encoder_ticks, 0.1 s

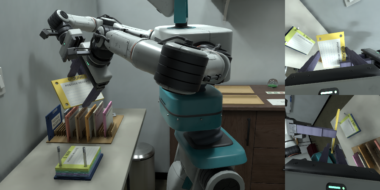R joints 106 29 -91 86 142 -80 24, 401 10 270, -37 57 -74, 40 -62 -68, 24. L joints 108 60 -91 130 93 -49 -72, 432 66 249, 40 -62 -68, 37 -57 73, 104. Torso joints 375. Base. Camera 360 1019 505, -14 -95 -29, -99 15 -3
3253,2380,1013,3023,3667,1138,2317,24,3281,2734,1008,3531,3111,1486,1229,104,375,0,0,2048

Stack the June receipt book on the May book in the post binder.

3253,2381,1013,3024,3667,1138,2317,26,3281,2733,1008,3531,3111,1486,1229,100,375,0,0,2048
